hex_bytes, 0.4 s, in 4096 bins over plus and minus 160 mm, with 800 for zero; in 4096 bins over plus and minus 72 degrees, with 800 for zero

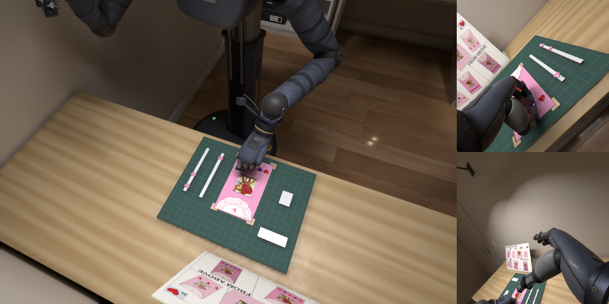R -352 325 634, 81 35 -47, -39 -28 -88, 96, tips 15 -12 123, 21 106 124, 4 106 125, -13 107 122, -28 104 102. L 31 794 462, 0 100 0, 59 0 80, 3, tips 17 -34 106, 19 -58 108, 7 -45 62, -10 -43 56, -22 -42 51. Camera 813, -3 84 54, 100 4 0

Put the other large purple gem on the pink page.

80180080180080080000080080080080080080080080080080080080080080080080F7F285B800800800FEC7F4806802800800800800800800800800800800800800
